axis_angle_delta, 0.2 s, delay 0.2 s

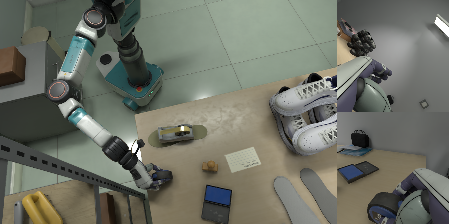R 676 -567 43, 46 41 -79, 72 -69 6, 24, tips 16 22 122, 20 62 123, 4 61 123, -13 59 120, -28 57 108. L 490 165 390, 24 -96 17, -97 -24 0, 93, tips 15 10 122, 21 -103 119, 4 -105 123, -13 -106 119, -28 -102 98. Camera 828 -613 937, -29 30 -91, 83 55 -8

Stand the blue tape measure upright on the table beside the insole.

right position: 0.1 0.0 3.2; rotation: 0.11 -0.95 -0.30 0.2; gripper: 0.9; thumb: 0.1 2.7 -0.9; index: 0.0 -1.3 -0.4; middle: 0.0 -0.8 -0.3; ring: 0.1 -0.4 -0.1; little: 0.0 -0.1 0.0
left position: 0.0 0.1 0.0
